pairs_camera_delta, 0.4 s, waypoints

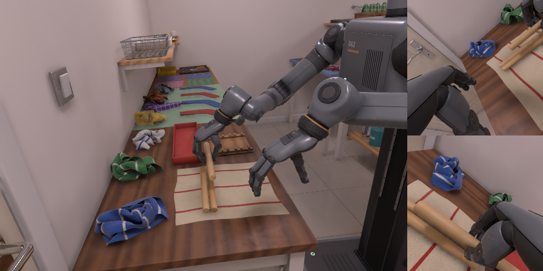R 15 77 903, 8 91 41, -99 10 -3, 17, tips 17 27 124, 25 60 125, 6 61 124, -14 61 121. L 178 107 620, 9 91 40, 100 -10 0, 96, tips 17 13 122, 29 -106 123, 6 -107 125, -18 -107 121. Base. Camera 1325, -8 -91 -41

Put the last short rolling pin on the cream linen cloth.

R: position x=-7 y=+31 z=-43 rotation rx=+0.0 ry=+0.4 rz=+0.2 grip=-14 thumb thumb_x=+1 thumb_y=+17 thumb_z=-4 index index_x=-1 index_y=-10 index_z=-4 middle middle_x=+0 middle_y=-4 middle_z=-2 ring ring_x=+0 ring_y=-2 ring_z=-1 | L: position x=+0 y=+0 z=+0
